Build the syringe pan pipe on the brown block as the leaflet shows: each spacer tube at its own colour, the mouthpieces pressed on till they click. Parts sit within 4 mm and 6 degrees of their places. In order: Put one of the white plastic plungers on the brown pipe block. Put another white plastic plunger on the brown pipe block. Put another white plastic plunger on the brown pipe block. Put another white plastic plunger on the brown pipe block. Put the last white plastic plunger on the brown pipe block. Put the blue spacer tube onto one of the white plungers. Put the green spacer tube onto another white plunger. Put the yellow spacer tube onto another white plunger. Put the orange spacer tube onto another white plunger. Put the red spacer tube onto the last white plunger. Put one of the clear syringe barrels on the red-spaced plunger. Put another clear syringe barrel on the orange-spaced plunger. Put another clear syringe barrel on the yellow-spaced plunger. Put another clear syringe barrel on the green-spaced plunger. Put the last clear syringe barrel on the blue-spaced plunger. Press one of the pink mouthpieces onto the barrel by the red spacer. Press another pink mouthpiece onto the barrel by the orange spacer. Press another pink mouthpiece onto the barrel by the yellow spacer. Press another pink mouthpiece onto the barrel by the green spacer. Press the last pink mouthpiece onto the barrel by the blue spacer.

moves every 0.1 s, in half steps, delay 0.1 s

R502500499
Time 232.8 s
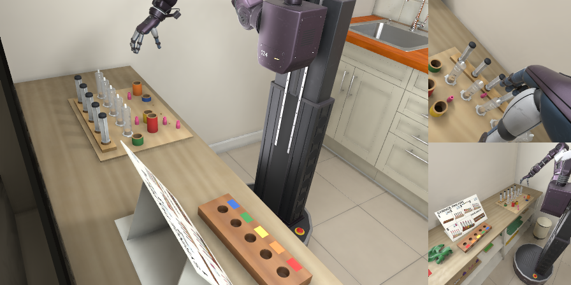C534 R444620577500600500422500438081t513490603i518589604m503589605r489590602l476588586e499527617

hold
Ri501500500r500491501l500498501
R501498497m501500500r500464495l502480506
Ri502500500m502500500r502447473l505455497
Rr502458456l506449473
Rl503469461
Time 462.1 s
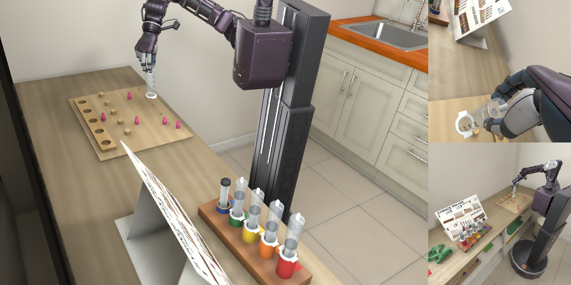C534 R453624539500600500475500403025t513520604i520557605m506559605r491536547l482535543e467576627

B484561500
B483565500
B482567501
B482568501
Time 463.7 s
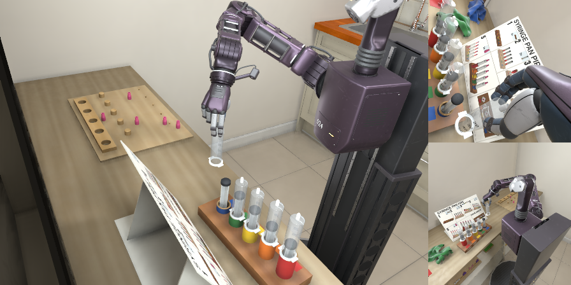C534 R512624442500600500475500403025t513520604i520557605m506559605r491536547l482535543e526576529

B494523500
B496516500
B498509500
hold
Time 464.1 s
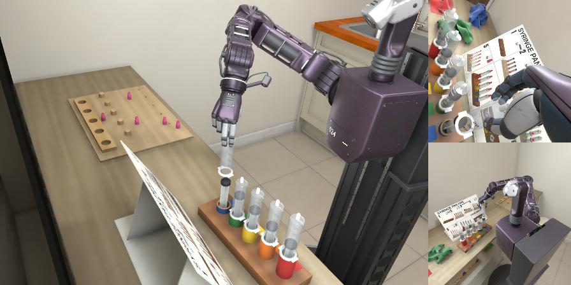C534 R516624434500600500475500403025t513520604i520557605m506559605r491536547l482535543e529576523

hold
hold
hold
hold
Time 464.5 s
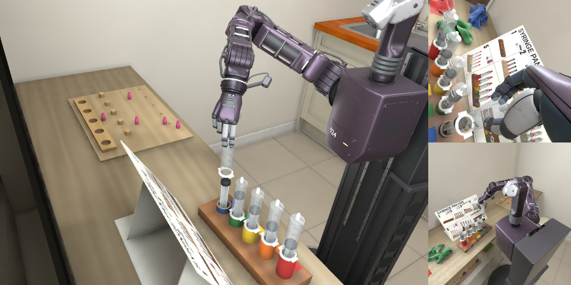C534 R516624434500600500475500403025t513520604i520557605m506559605r491536547l482535543e530576523

hold
hold
R504510494501504502500
R507520491499508503500
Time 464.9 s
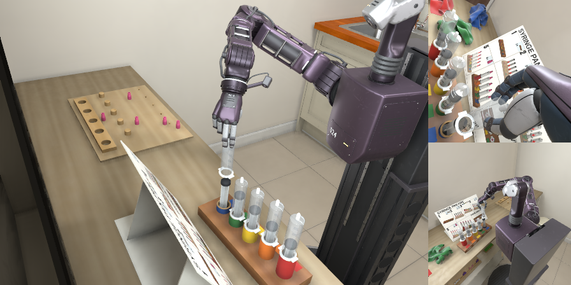C534 R516624434500600500475500403025t513520604i520557605m506559605r491536547l482535543e530576522

R507526491
R504528494
R502536499
R502546499
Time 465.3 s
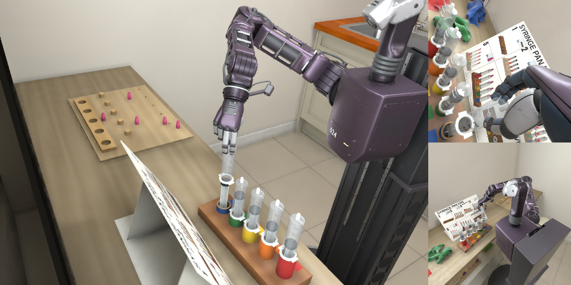C534 R517630432499600499472499404025t513520604i520557605m506559605r491536547l482535543e529578521

R502560499
R503568497e488524489
R504566499
R502556499
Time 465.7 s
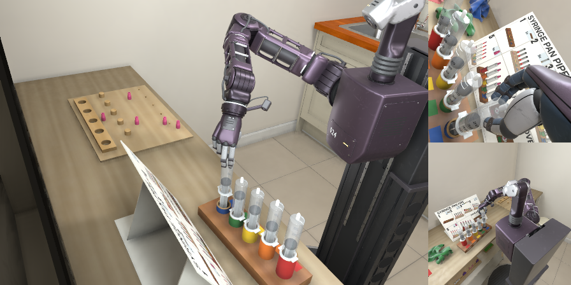C534 R517643432499600500472499404025t513520604i520557605m506559605r491536547l482535543e526583520

R502540499
R502528499
R503514497
hold
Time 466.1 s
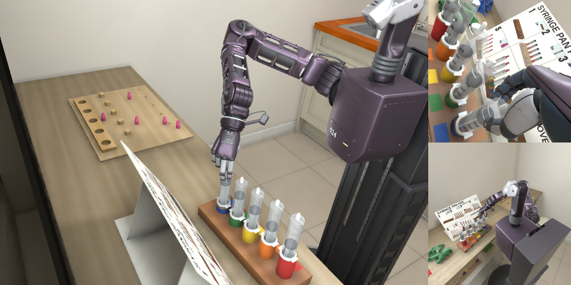C534 R517650433499600499472499404025t513520604i520557605m506559605r491536547l482535543e525587519

hold
hold
R502498499t502514496i499493498m499492497
R502496499t501505499i500498499m500497499
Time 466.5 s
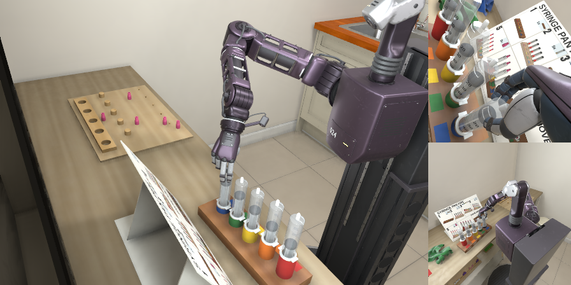C534 R517651432499600499472499404025t513520604i520557605m506559605r491536547l482535543e524587519

R502496499t500499500i500501500m500501500
R502494499t499497500i500503500m501504500
R502482499t499496500i500505500m500505500
R502464499t499494500i500508500m500506500r500500501l500500502
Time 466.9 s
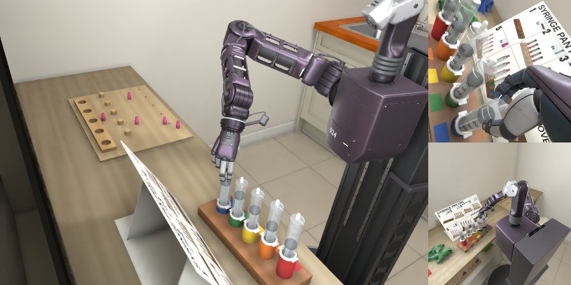C534 R517650433499600499472499404031t513517604i520559605m506562605r491536547l482535543e525587519

R501438502t500496500i500506500m500503500r500498505l500499503
R498424513t500504500i499497500m500495500r500498508l501498507e523460522
R488440544500504500500t500508500i499495500m499496500r500499506l501498505
R477472578500508500500t500505500m499496500
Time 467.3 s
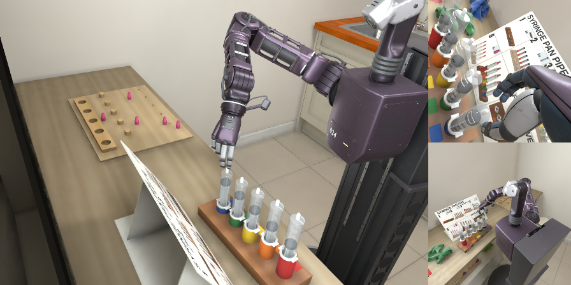C534 R516638435499600499471499404035t513516604i520563605m506563605r492534553l482533548e527581522

R468504596500510500500t500505499i500497499m500497499
R468524601502510499500t501512497i500494499m500493498r500500498l500501499
R468534601502510499500t500502500i500498500m500498500r500500501l500500501e542538578
R468536601502510499500t500496501i500501501m500501501r500500501l500500501e547538574
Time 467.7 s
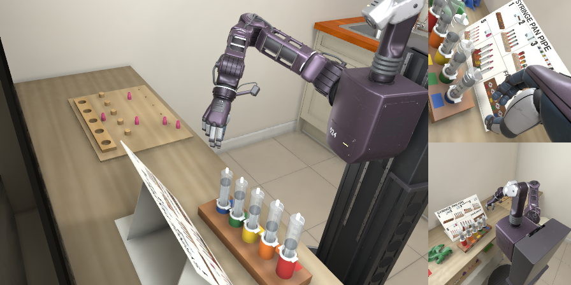C534 R510639455499600499465499406019t513526603i520557605m505557604r492534554l482533549e535586539

R467534599501510502500e549540567
R468534601500510500500i500502500e552542562
R468534601502510499500
R466534601502510499500
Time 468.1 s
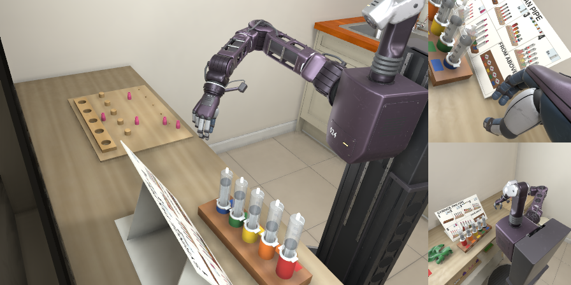C534 R502646476499600499458498409027t513520604i520559605m505559605r492534555l482533550e545594553

R466534601502510499500
R468534601502510499500
R468534601503510501500
R466534601501510502500
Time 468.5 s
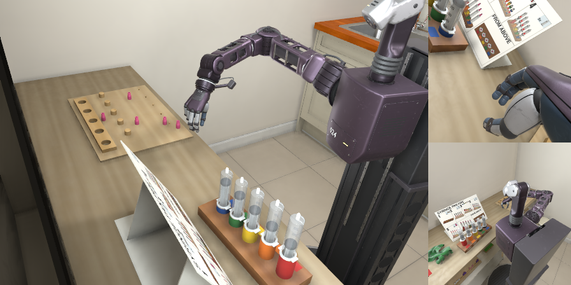C534 R495654498500600499452499412027t513520604i520560605m505559605r492534555l482533550e554601561

R466534601500510500500
R466534601502510499500
R466532601502510499500
R467532599503510501500
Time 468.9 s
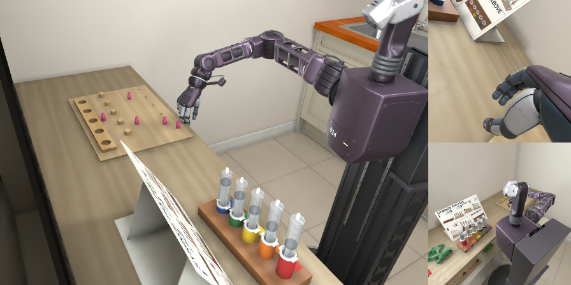C534 R488661519500600499446499416027t513520604i520560605m505559605r492534555l482533550e559605564

R467534599503510501500e491502493
R467534599501510502500e480502490
R470528589500508500500e474504486
R473524575502508499500e470508481
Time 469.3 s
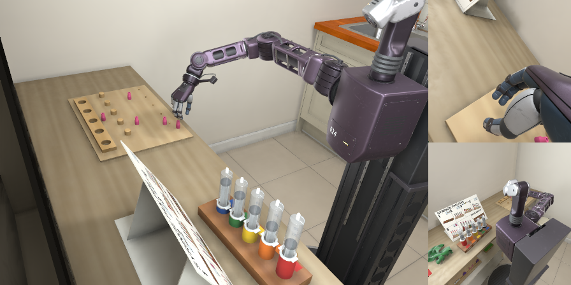C534 R480668541500600499440499420027t513520604i520560605m505559605r492534555l482533550e557606563

R481518555503506501500
R489510534
R495504517
hold
